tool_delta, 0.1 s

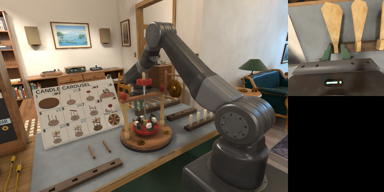R -55 400 977, -6 99 10, 84 0 54, 30. Base. Camera 1319, -1 31 95, 100 4 0

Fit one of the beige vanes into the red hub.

R500500500500500500470 B500500500
